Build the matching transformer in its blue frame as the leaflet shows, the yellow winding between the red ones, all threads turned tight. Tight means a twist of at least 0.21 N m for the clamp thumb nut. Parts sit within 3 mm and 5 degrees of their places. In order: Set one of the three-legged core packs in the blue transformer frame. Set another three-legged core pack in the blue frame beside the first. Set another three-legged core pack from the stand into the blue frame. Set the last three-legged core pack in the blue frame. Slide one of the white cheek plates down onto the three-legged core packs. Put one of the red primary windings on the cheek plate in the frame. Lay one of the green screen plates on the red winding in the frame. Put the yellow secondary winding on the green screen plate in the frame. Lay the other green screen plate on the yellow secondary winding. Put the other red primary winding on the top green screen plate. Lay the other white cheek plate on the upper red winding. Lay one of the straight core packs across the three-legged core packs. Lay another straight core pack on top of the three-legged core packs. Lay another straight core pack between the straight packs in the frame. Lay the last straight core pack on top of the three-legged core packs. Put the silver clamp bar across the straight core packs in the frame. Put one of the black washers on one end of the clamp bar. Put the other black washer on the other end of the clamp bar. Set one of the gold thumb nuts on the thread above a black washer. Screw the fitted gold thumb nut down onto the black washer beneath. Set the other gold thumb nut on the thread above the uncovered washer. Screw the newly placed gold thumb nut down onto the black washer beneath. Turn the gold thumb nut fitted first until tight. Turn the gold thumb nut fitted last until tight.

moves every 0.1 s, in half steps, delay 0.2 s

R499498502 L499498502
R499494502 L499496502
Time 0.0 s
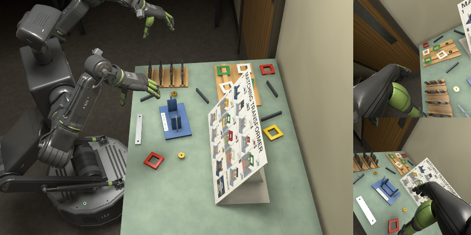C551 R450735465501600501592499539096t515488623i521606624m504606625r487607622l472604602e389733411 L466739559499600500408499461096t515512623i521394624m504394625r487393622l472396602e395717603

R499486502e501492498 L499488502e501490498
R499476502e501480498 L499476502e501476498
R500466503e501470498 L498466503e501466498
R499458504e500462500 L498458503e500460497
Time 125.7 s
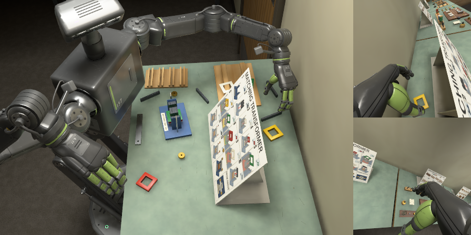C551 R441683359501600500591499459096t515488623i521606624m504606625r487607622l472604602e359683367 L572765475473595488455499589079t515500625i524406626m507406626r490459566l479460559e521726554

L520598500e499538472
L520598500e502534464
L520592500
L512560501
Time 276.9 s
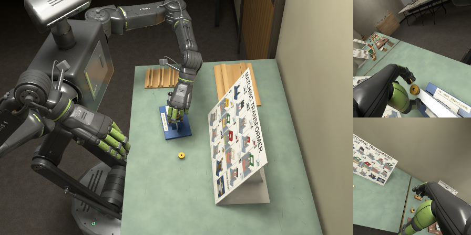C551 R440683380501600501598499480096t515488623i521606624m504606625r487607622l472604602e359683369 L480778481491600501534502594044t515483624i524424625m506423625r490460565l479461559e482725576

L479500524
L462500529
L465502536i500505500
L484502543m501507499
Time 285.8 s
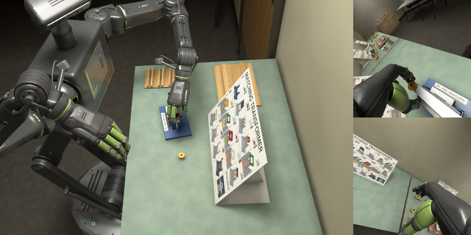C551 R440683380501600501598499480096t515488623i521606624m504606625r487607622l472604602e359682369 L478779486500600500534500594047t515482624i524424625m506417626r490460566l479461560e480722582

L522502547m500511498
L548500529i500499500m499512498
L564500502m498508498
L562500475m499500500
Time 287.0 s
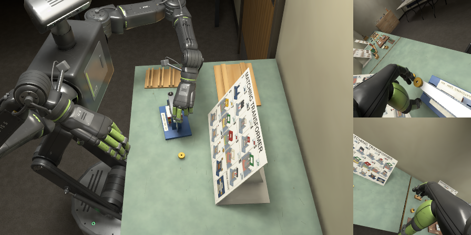C551 R440683380501600501598499480096t515488623i521606624m504606625r487607622l472604602e359682369 L482780482500600501534500594044t515482624i523422626m506424625r490460566l479461560e482722577

hold
hold
hold
L499486504
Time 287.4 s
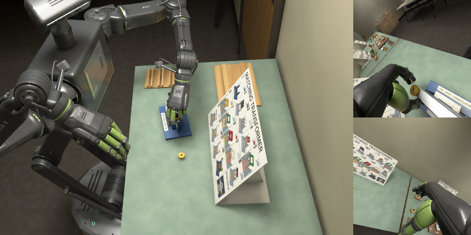C551 R440684380501600501598499480096t515488623i521606624m504606625r487607622l472604602e359683369 L479780480499600501535500594044t515482624i524424625m506424625r490460566l479461560e483722576

L498474503
L497458500
L498450496t500499500
L502450468t500494499i500503499m500503499r500500499l500500499e516472467
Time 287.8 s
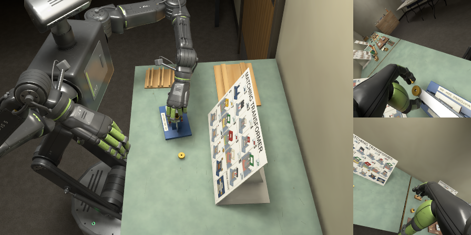C551 R440683380501600500598499480096t515488623i521606624m504606625r487607622l472604602e359683369 L479775480499600501534500594044t515482624i524424625m506424625r490460566l479461560e483720576

L506454439t500499500i500501500m500501500r500500501l500501500e525470441
L509476423t500496500i500502500m500502500r499500500l500500499
L509502423t500501500r500500501l500500501
L506536436i500501500
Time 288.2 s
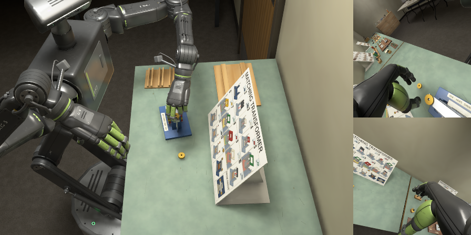C551 R440684380501600501598499480096t515488623i521606624m504606625r487607622l472604602e359683370 L481766469499600501534499594039t515480624i524425625m506425625r490460566l479461559e487715565

L505566454
L504580468e502542461
L504584472e500540464
L502584471
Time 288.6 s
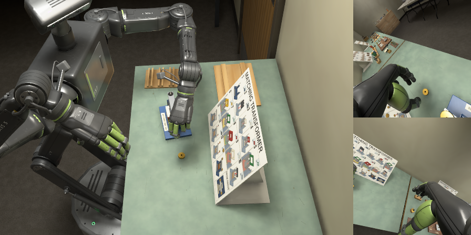C551 R440683380501600501598499480096t515488623i521606624m504606625r487607622l472604602e359682370 L482779458499600501535499594039t515480624i524426625m506426625r490460566l479461560e489722553

L500582474
L499550484
hold
hold
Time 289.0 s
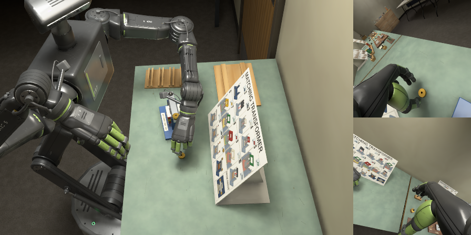C551 R440684380501600501598499480096t515488623i521606624m504606625r487607622l472604602e359682369 L483795452499600501535499594039t515480624i524426625m506426625r490460566l479461560e488731547

hold
L499498504
L499502502
L499524502
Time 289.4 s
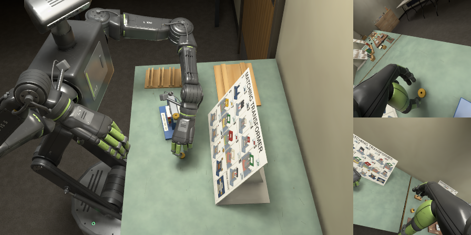C551 R440683380501600500598499480096t515488623i521606624m504606625r487607622l472604602e359682369 L483794452500600501535499594039t515480624i524426625m506426625r490460566l479461560e488731547

L500544503
L500546503
L499536502
L499524502
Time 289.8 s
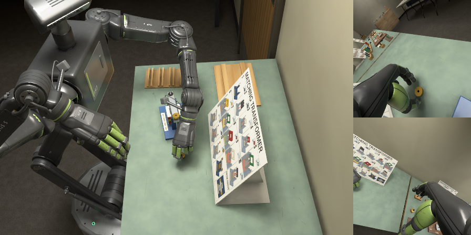C551 R440683380501600501598499480096t515488623i521606624m504606625r487607622l472604602e359682369 L483802452499600501535499594039t515480624i524426625m506426625r490460566l479461560e487735546

L499514502
hold
L498500503
Lt500495500i500506500m500505500
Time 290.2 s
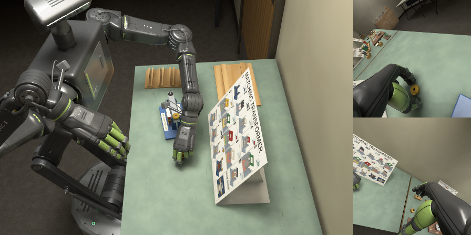C551 R440683380501600501598499480096t515488623i521606624m504606625r487607622l472604602e359682369 L483806452500600501535499594039t515480624i524426625m506426625r490460566l479461560e486738546

Lt500489500i500512500m500512500
Lt500489500i500512500
Lt500498500i500501500m500501500l500500499
Lt501497499i499500499m500499499r500500499
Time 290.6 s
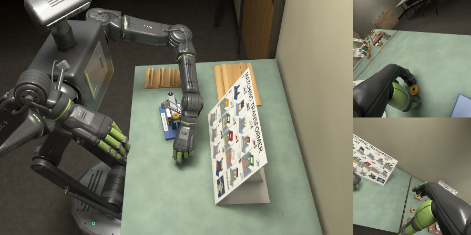C551 R440683380501600501598499480096t515488623i521606624m504606625r487607622l472604602e359682369 L483806452500600501535499594023t515473624i524435626m506435626r490460566l479461560e486738546

Lt501492497i499501498m500501498r500500497l501500497
Lt501491497i499504498m500504498
L499494502t500493498i500505499r500500497l501499497
L499486502t500493499i500506499m500505499r500500497l501500497
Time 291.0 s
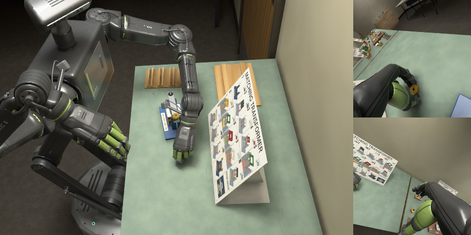C551 R440683380501600501598499480096t515488623i521606624m504606625r487607622l472604602e359682369 L483806452500600501535499594022t515471623i523434625m506434624r490460564l479461558e486738546

L499478502r500500497e506482499
L499470502t500492498r500500497l500500498
L499458502t501490498i499505499r500500497l500500498
L499452502
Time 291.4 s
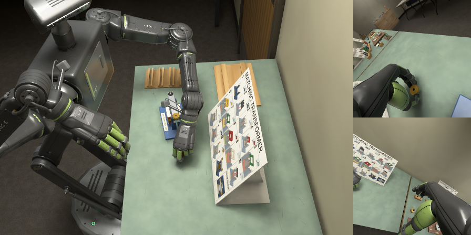C551 R440683380501600501598499480096t515488623i521606624m504606625r487607622l472604602e359682369 L483802452500600501534499594022t515472624i524435625m506435625r491460561l479461555e487735546

L499466502m500505499r500499497l500499498
L498488503
hold
Li499506499r499499499l500499499
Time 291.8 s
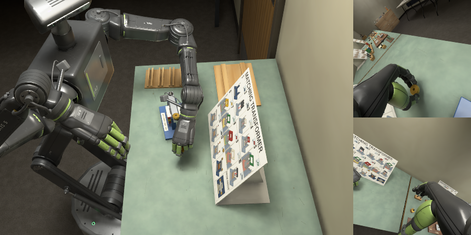C551 R440683380501600501598499480096t515488623i521606624m504606625r487607622l472604602e359682369 L483796452500600501535499594021t515471624i524435625m507435625r491459557l479460552e488732547

L499490504
L497456518
L494420531r500498499l500499499e507450533
L491406544501500498500
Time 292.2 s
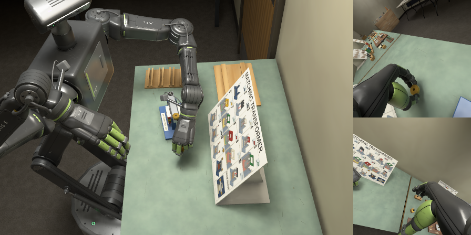C551 R440684380501600501598499480096t515488623i521606624m504606625r487607622l472604602e359682369 L483793453500600501535499594021t515472624i524435625m507435625r490459557l478459551e488730549

L490412555
L488424569501500498500
L486436580
L485456592503500500500e477472586
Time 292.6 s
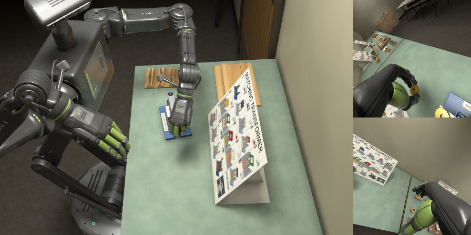C551 R440683380501600501598499480096t515488623i521606624m504606625r487607622l472604602e359682369 L481774465501600501534499594021t515472624i524435625m507435625r490457556l478458551e488719561

L484472599e469480587
L485488602e459494592
L484498603501502498500e451498593
L484508603e443504590
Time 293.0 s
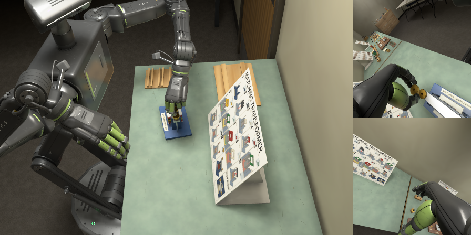C551 R440683380501600501598499480096t515488623i521606624m504606625r487607622l472604602e359682369 L478768485501600502534498594021t515472624i524435625m507436625r490457556l478458551e481715580

L483512601501500498500e436506587
L484524599e429510582
L485532589503500500500e432508572
L490522555
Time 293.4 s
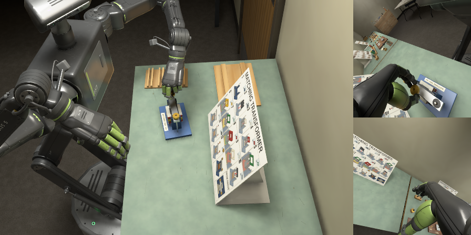C551 R440683380501600501598499480096t515488623i521606624m504606625r487607622l472604602e359683369 L475771506503600502534497594021t515472624i524435625m507436625r490457556l478458551e467716599

L497506520t499490498
hold
hold
hold
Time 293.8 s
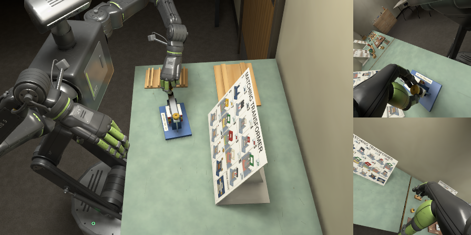C551 R440683380501600500598499480096t515488623i521606624m504606625r487607622l472604602e359683370 L474774513503600503535496594021t515472624i524435625m507435625r490457556l478458551e462717604

L499498502
L499502502
L499512502498500496500
L499516502t502490497i499504499m499505498
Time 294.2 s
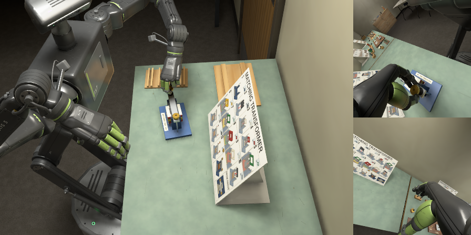C551 R440683380501600501598499480096t515488623i521606624m504606625r487607622l472604602e359683370 L474774513503600503535496594021t514472624i524436625m507435625r490457556l478458551e462717604

L497516500
L500512500
L500508500
L499504502
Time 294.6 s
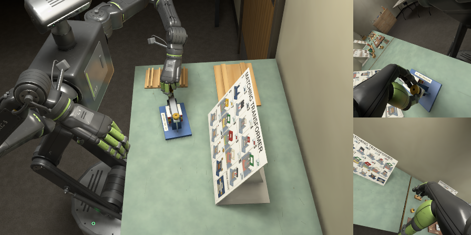C551 R440683380501600500598499480096t515488623i521606624m504606625r487607622l472604602e359683370 L474778513504600503535496594021t515471624i523435626m506436625r490457556l478458551e462718604

L499502502
hold
hold
Lt499490497i500505498
hold
L500500500
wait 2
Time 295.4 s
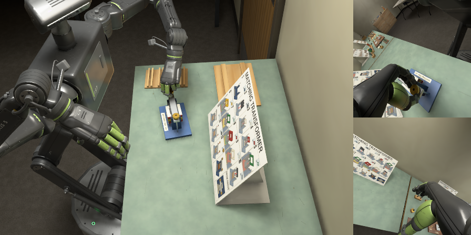C551 R440683380501600500598499480096t515488623i521606624m504606625r487607622l472604602e359683370 L474778513504600502535496594021t515472624i524436625m506436625r490457556l478458551e462719604

Lt499492499i499503500m500503499
Lt500498500i500501500m500501500
Lt500501500i500499500m500499500
Lt500503500i500497500m500497500
Lt500505500i500495500m500495500
Lt500510500i500489500m500489500r500502504l500502504
Lt500508500i500492500r500501504l500501503
Lt500505500r500502507l501502506
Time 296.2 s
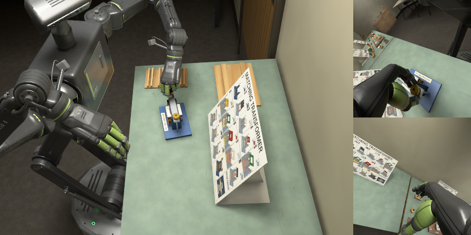C551 R440683380501600501598499480096t515488623i521606624m504606625r487607622l472604602e359683370 L474778513504600503535496594029t515476624i524432625m506432625r490457556l478458551e462719604

Li500498500m501498500r500500504l500500503
Lr500500504l500500503
L502498504r500500502l500500502
L516498512496500505500r500500502
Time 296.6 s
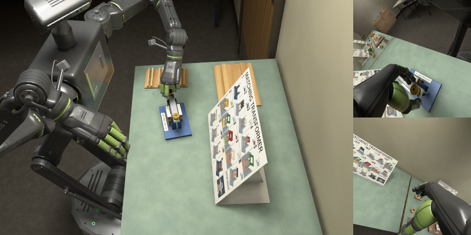C551 R440683380501600501598499480096t515488623i521606624m504606625r487607622l472604602e359683370 L474778513504600503535496594043t515483624i524424625m506424625r490459563l478460556e462719604

L526500522494500511500
L502500527r500501501l500500501
L470500525500500503500r500501501
L463500532i499505500
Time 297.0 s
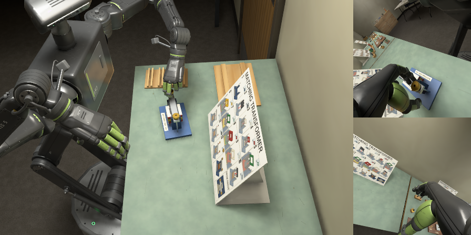C551 R440683380501600501598499480096t515488623i521606624m504606625r487607622l472604602e359683370 L477778515500600500535500594045t515483624i525420625m507424625r490459565l478460558e459719606

L472502539r500500501l501501501
L496502548m500509499
L519500547m499512499
L546500528i500499500m498513498
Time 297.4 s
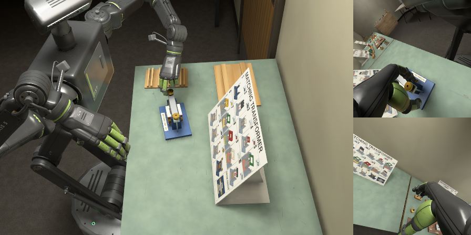C551 R440683380501600501598499480096t515488623i521606624m504606625r487607622l472604602e359683370 L470778521499600500535500594048t515483624i524424625m507416626r490460566l479461559e452719611

L563500500m499507499e530498480
L565500474m500501500e551496466
L554500456m500497501e555500461
L518498441m500496501
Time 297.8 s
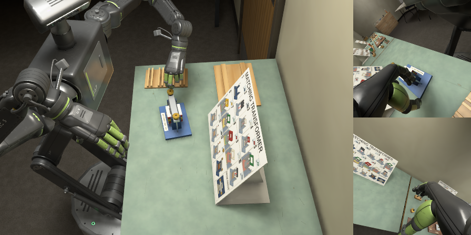C551 R440683381501600500598499480096t515488623i521606624m504606625r487607622l472604602e359683369 L480779525499600500535500594042t515483624i524424625m506428625r490460566l479461560e456718608

L481496440
L459498471m500498500
L454500510
L451500528
